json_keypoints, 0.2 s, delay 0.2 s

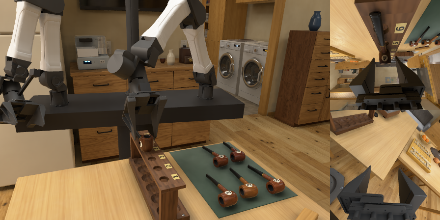R 300 -336 154, 76 35 -54, 59 -73 36, 75. L 419 -7 142, 73 10 -67, -17 98 -4, 56. Camera 1039 -77 447, -92 19 -35, 19 98 2
{"right": {"points": [208.5, -377.7, 218.7, 272.3, -301.3, 136.6, 328.0, -370.5, 170.5]}, "left": {"points": [331.0, -19.0, 223.3, 412.4, 30.3, 140.8, 425.5, -44.8, 144.1]}}

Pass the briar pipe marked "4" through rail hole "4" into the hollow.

{"right": {"points": [208.5, -377.8, 218.7, 272.4, -301.4, 136.6, 328.0, -370.6, 170.5]}, "left": {"points": [344.4, -19.5, 213.9, 424.9, 30.5, 131.0, 439.1, -44.4, 134.8]}}
